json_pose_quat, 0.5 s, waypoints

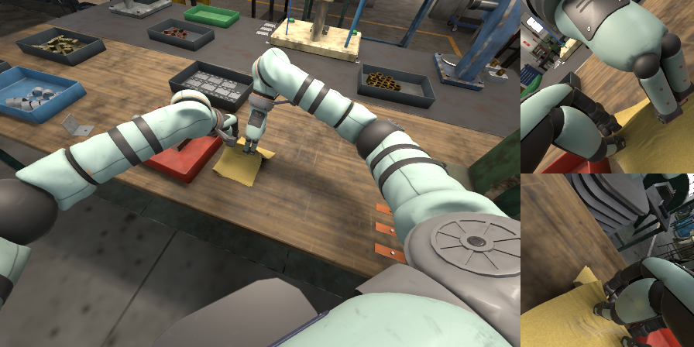R 494 -203 75, 16 2 -99, -70 70 -10, 2, tips 12 37 104, 17 53 105, 3 51 106. L 542 -159 74, 2 -12 -99, -71 70 -10, 4, tips 13 -28 104, 19 -40 105, 4 -49 104. Camera 133 -35 495, 52 -29 -81, -42 -91 5
{"right": {"position": [0.494, -0.203, 0.075], "rotation": [0.076, -0.384, 0.920, -0.021], "gripper": 0.002, "thumb": [0.012, 0.037, 0.104], "index": [0.017, 0.053, 0.105], "middle": [0.003, 0.051, 0.106]}, "left": {"position": [0.542, -0.159, 0.074], "rotation": [0.013, 0.383, -0.922, 0.061], "gripper": 0.004, "thumb": [0.013, -0.028, 0.104], "index": [0.019, -0.040, 0.105], "middle": [0.004, -0.049, 0.104]}}

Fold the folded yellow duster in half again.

{"right": {"position": [0.517, -0.227, 0.138], "rotation": [0.102, -0.386, 0.913, -0.084], "gripper": 0.000, "thumb": [0.013, 0.042, 0.102], "index": [0.017, 0.053, 0.104], "middle": [0.003, 0.047, 0.105]}, "left": {"position": [0.565, -0.182, 0.137], "rotation": [-0.016, 0.378, -0.917, 0.126], "gripper": 0.000, "thumb": [0.013, -0.033, 0.102], "index": [0.017, -0.034, 0.102]}}
